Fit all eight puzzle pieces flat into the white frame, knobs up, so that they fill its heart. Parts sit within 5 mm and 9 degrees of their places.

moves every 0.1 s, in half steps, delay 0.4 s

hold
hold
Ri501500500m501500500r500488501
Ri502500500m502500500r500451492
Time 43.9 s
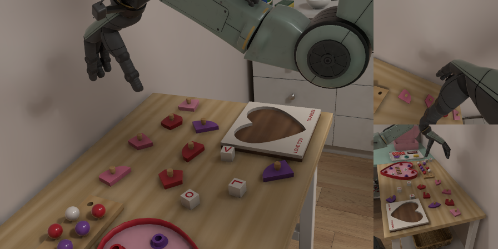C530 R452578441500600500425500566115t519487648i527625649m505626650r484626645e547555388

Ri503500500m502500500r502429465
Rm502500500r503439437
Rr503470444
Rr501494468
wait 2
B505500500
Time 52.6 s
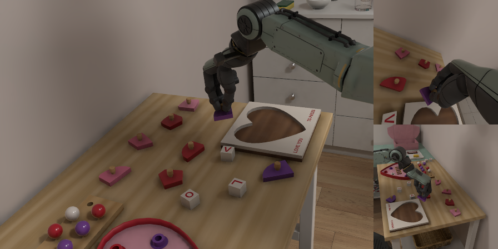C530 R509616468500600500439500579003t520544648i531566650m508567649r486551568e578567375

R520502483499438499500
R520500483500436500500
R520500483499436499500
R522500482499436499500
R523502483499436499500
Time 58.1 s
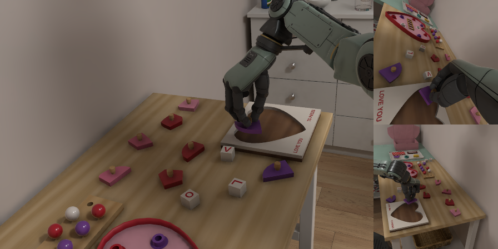C530 R523618457500600501408500460004t520544649i531569650m508565650r486550570e573566391

R500518500500500500500m500498499r500500501
hold
hold
R500500500
hold
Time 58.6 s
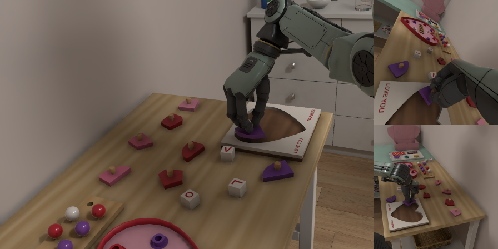C530 R524624456500600500413500451003t520544648i531569650m508564649r486551568e572566394

R500502500
R500504500500502500500
R500506500
R500510500
R500512500
R500510500
R500508497
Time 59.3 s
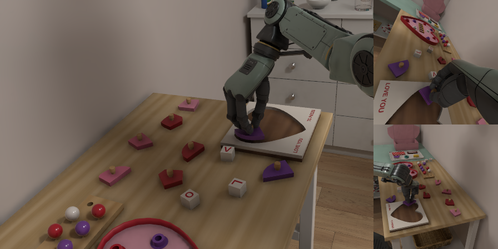C530 R523625456500600500413500451003t520544648i531569650m508564649r486551569e572566393

R498506496
R498504496
R499504499
R500502500
hold
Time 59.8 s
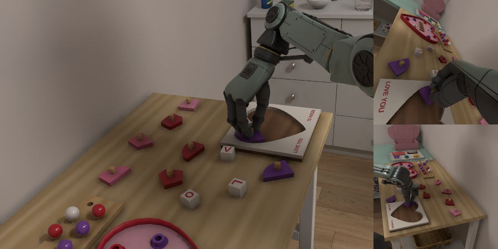C530 R523628456500600500413500451003t520544648i531569650m508564649r486551569e572566393

hold
R500502500t500502500i499498500m500499500
Rt501500500i500499500m500499500
Rt500499500i500501500m500501500
hold
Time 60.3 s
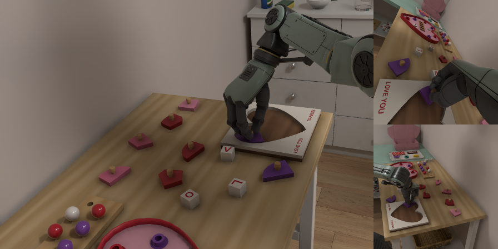C530 R523629455500600500413500451003t520544648i531569650m508564649r486551569e572566393

Rt500499500i500502500m500502500
Rt500499500m500502500
Rt500495500i500505500m500507500
R501496499t500490500i500509500m500514500r500498505
R500476497t500487500i500511500m500515500r500498507
R502454491t500492500r500498508
R513454458500494500500i500503500m501504501
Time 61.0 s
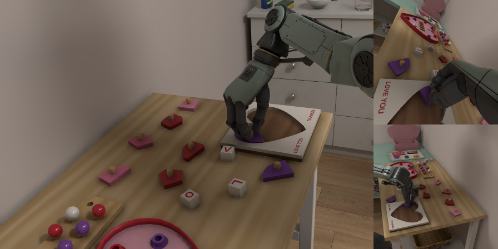C530 R523629455500600500413500451009t520542649i531572650m508567649r486551569e572566393

R525464421500488500500r500500503
R530480401500486500500r500500502
R532496398499484499500
R529512410499486499500
R521522431497490500500
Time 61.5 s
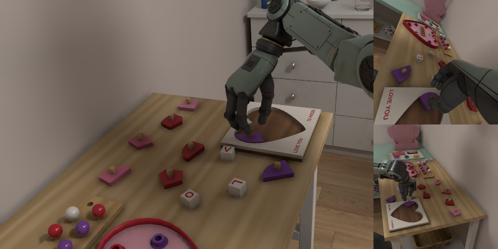C530 R526619446500600500415500448032t520531649i531582650m508582650r486548578e575567384

R512530457497492500500
R506532478
R502522491
R501506499500500500500
hold
